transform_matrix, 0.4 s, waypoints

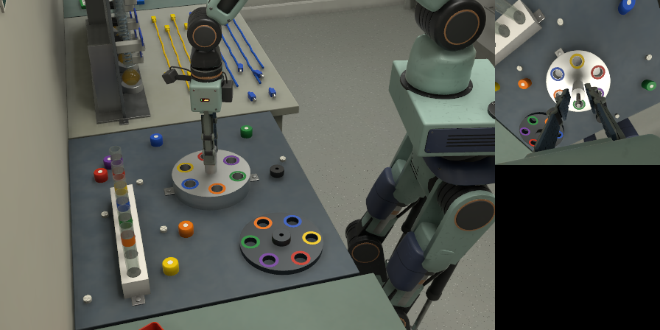R 515 49 100, 0 0 -100, -8 -100 0, 37. Camera 463 1125 853, -2 -80 -59, -100 3 -1
matrix: 0.997 -0.080 0.000 0.515 -0.080 -0.997 0.003 0.049 0.000 -0.003 -1.000 0.100; gripper: 0.037

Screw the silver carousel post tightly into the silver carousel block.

matrix: 0.682 0.732 -0.002 0.515 0.732 -0.682 0.002 0.049 0.000 -0.003 -1.000 0.100
